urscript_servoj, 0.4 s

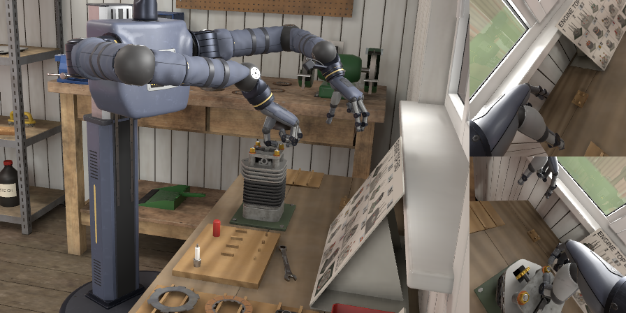R joints 96 21 -100 100 70 -51 41, 524 60 175, 1 0 -100, 67 74 0, 10, tips 17 29 106, 18 65 108, 6 43 74, -10 41 66, -21 39 59. L joints 104 70 -104 109 70 -59 44, 555 331 207, -1 0 -100, -100 4 1, 94, tips 15 8 124, 24 -101 125, 6 -101 125, -10 -41 66, -21 -39 60. Torso joints 642. Base. Camera 1395 -1182 608, -61 74 -29, 76 65 4
servoj([1.6674, 0.3643, -1.7418, 1.7530, 1.2164, -0.8895, 0.7185]) # right
rq_move(229) # right
set_thumb([0.017, 0.029, 0.106]) # right
set_index([0.018, 0.065, 0.108]) # right
set_middle([0.006, 0.043, 0.074]) # right
set_ring([-0.010, 0.041, 0.066]) # right
set_little([-0.021, 0.039, 0.059]) # right
servoj([1.8195, 1.2227, -1.8218, 1.9090, 1.2227, -1.0277, 0.7628]) # left
rq_move(6) # left
set_thumb([0.015, 0.008, 0.124]) # left
set_index([0.024, -0.101, 0.125]) # left
set_middle([0.006, -0.101, 0.125]) # left
set_ring([-0.010, -0.041, 0.066]) # left
set_little([-0.021, -0.039, 0.060]) # left
set_torso([0.642])
set_base([0.000, 0.000, 0.0000])

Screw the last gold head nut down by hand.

servoj([1.6654, 0.3686, -1.7383, 1.7469, 1.2371, -0.8790, 0.6787]) # right
rq_move(232) # right
set_thumb([0.017, 0.032, 0.106]) # right
set_index([0.018, 0.063, 0.107]) # right
set_middle([0.006, 0.044, 0.074]) # right
set_thumb([0.015, 0.007, 0.124]) # left
set_little([-0.021, -0.039, 0.059]) # left
set_base([0.000, 0.000, 0.0002])
